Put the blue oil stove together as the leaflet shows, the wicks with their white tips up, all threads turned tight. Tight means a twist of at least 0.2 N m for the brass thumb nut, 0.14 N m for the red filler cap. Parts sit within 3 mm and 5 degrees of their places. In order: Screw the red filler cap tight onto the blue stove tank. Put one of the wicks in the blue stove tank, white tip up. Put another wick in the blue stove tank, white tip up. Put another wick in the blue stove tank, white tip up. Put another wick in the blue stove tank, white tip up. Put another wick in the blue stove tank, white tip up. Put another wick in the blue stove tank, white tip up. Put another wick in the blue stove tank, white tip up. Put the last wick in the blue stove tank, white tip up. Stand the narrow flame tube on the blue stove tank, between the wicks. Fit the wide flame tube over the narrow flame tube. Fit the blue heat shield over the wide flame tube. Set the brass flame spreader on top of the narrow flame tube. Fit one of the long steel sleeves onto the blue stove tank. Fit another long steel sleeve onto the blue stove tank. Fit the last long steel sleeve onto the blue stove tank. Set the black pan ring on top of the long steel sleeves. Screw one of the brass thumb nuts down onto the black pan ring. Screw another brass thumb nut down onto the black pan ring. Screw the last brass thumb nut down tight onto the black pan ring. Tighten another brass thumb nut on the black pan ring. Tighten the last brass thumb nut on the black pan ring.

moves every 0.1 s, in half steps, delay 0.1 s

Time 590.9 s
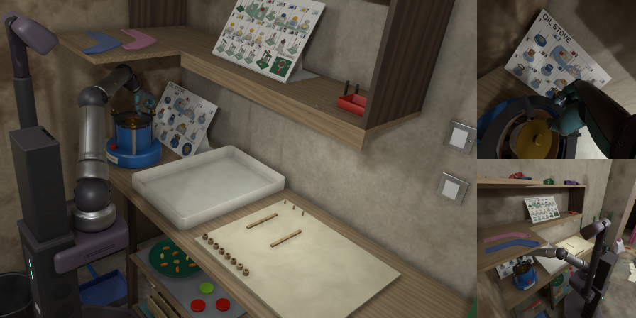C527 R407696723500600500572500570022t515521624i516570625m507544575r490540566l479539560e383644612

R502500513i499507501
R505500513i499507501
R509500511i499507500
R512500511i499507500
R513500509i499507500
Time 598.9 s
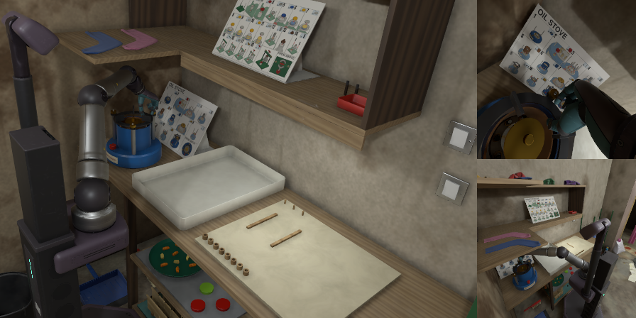C527 R411696720500600500572500569021t515520624i515568625m507544574r490540566l479539560e383641610

R486500503i501502500
R488500507i500504500
R489500509i500505500
R492500509i500506500
R495498509i500506501
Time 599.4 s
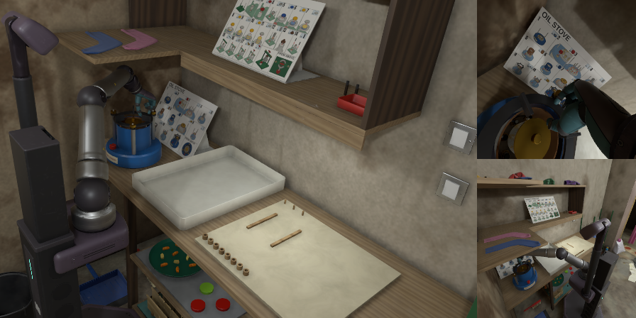C527 R408697722500600500572500570021t515521624i516568625m507544575r490540566l479539560e382643612

R496498510i499507501
R499498513i499507501
R500500514i499508501
R505500513i499508501
R509498511i499507501
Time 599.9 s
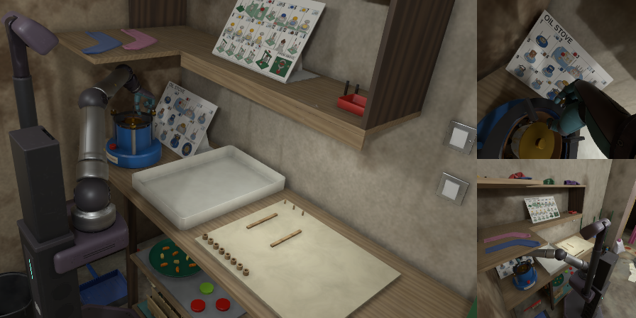C527 R406697725500600500572500570022t515521624i516572625m507544575r490540566l479539560e382646614

R510498510i499507501
R512500508
R514500508i499508500
R517500505
R519498504i498506500
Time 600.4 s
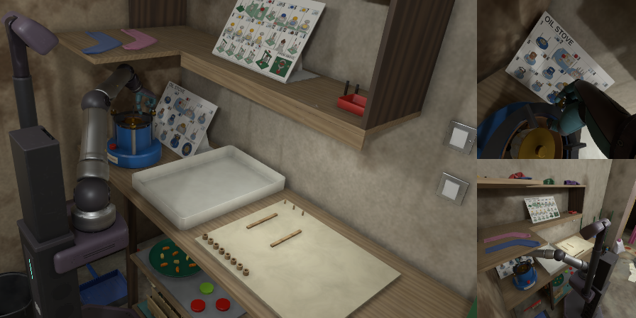C527 R408697727500600500571500570024t515521624i516575626m507544575r490540566l479539560e384649617

R518496501
R518496498i498502500
R520496497i498501500
R521496492
R521496489i498501500
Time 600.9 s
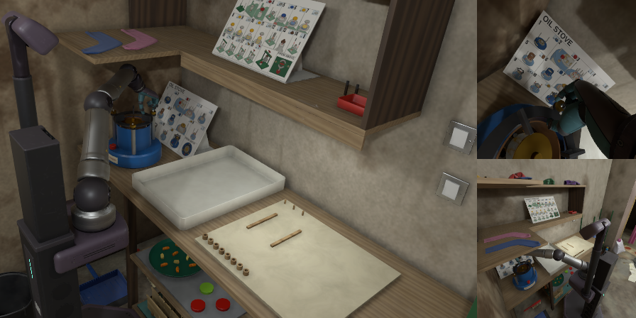C527 R410697729499600500571500570024t515520624i515576626m507544575r490540566l479539560e386650618

R521498487i498501500
R499498499i498500500
Ri498499499
Ri498498499
hold
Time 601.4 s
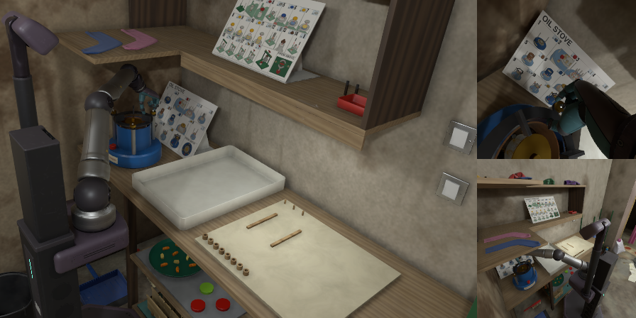C527 R411697729500600500571500570025t515520624i514576625m507544575r490540566l479539560e386650618

R501496496500500500500i499497500
hold
R504488496i500496500
R504472496501502499500
R503456497
R501446496501500499500i500496499
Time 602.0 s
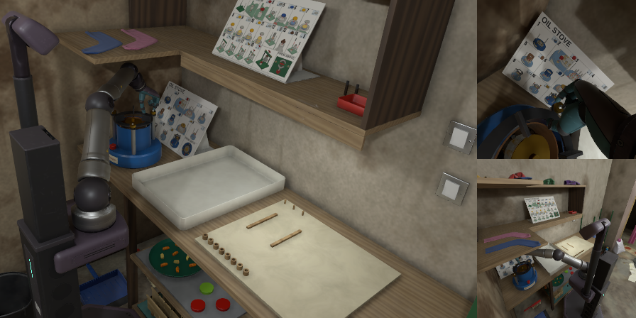C527 R411695729500600500571500570024t515520624i514574626m507544574r490540566l479539560e387650619

R501454496500494500500i500499500
R503468497500486500500
R506482497500476500500i500501500
R507490498500466500500
R507496498500460500500
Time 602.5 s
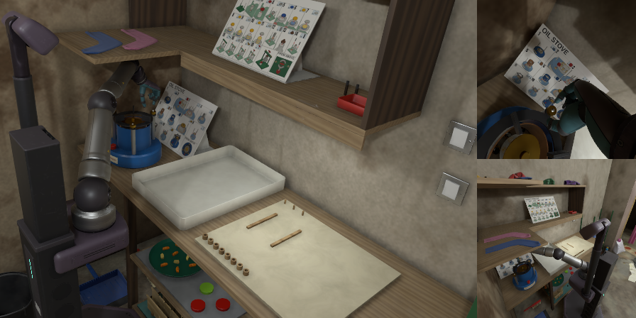C527 R411687729500600500565500576023t515520624i514573625m507544574r490540566l479539560e389650618

R507498498500456500500
R508498497500454500500
R508496497500454500500
R510496498501454501500
R510498498501456501500
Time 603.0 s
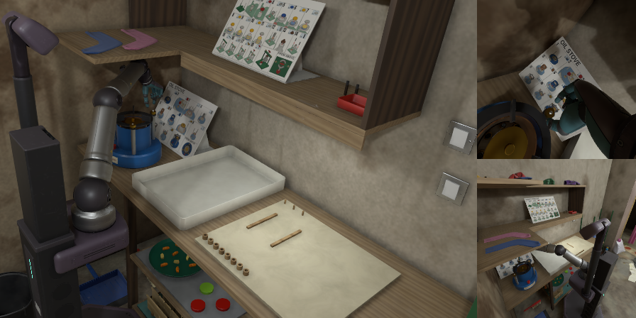C527 R413687729500600500536500593023t515520624i515573625m507544574r490540566l479539560e395644615

R510498498501456501500
R508498497500456500500
R508498497500454500500
R508498497500454500500
R508498497500460500500
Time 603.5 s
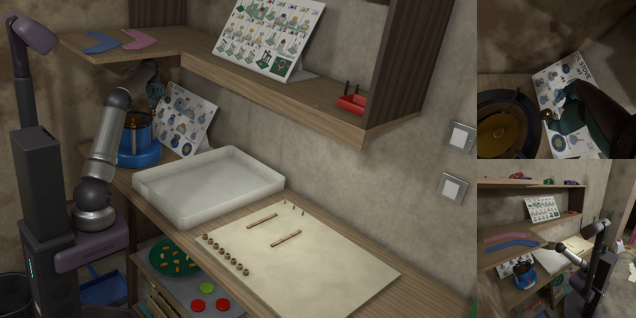C527 R415687729500600500504500600023t515520624i515573625m507544574r490540566l479539560e404644614

R507498498501468501500
R504498498501478501500
R503498497
R500498497500494500500
hold
